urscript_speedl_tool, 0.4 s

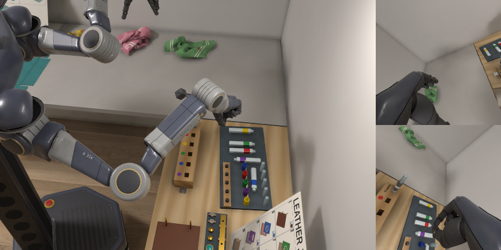R 118 833 816, 16 99 -5, 40 -1 92, 0, tips 16 40 121, 18 52 122, 6 44 73, -10 40 65, -21 39 59. L -171 661 1195, 0 100 0, -96 0 -29, 96, tips 15 12 123, 21 -106 124, 4 -106 125, -13 -107 122, -28 -104 102. Base. Camera 1041, 0 72 69, 100 0 0

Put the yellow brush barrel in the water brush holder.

speedl(in_tool([-0.003, 0.144, 0.044, -0.04, -0.07, -0.43]), a=5) # right
rq_move(229) # right
set_thumb([-0.006, -0.070, 0.028]) # right
set_index([-0.013, 0.072, 0.029]) # right
set_middle([-0.002, 0.000, 0.008]) # right
set_ring([0.000, 0.000, 0.008]) # right
set_little([0.000, 0.000, 0.006]) # right
speedl(in_tool([-0.001, 0.000, 0.000, 0.00, 0.00, 0.00]), a=5) # left
rq_move(0) # left
set_thumb([0.000, 0.000, 0.000]) # left
set_index([0.000, 0.000, 0.000]) # left
set_middle([0.000, 0.000, 0.000]) # left
set_ring([0.000, 0.000, 0.000]) # left
set_little([0.000, 0.000, 0.000]) # left
set_base([0.000, 0.000, 0.000])
